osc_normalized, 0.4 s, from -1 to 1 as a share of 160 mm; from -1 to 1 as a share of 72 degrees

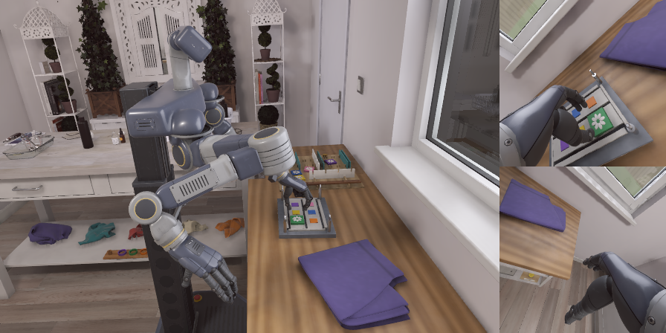R 140 -527 200, 0 0 -100, 96 -27 0, 96, tips 15 -12 123, 21 106 124, 4 106 125, -13 107 122, -28 104 102. L 410 2 90, 3 0 -100, -100 6 -3, 44, tips 15 -17 125, 24 -76 126, 6 -76 126, -10 -40 66, -21 -39 60. Base. Camera 266 -1129 755, -2 92 -40, 100 0 -5

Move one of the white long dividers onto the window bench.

[0.000, 0.000, 0.000, 0.000, 0.000, 0.000, -1.00, 0.000, 0.000, 0.000, 0.000, 0.000, 0.000, 0.000, 0.000, 0.000, 0.000, 0.000, 0.000, 0.000, 0.000, 0.000, 0.009, 0.464, 0.186, 0.002, 0.002, 0.007, 0.62, -0.003, -0.054, 0.001, 0.000, 0.042, 0.001, 0.000, 0.047, 0.001, 0.000, 0.000, 0.000, 0.000, 0.000, 0.000, 0.000, 0.000, 0.000]
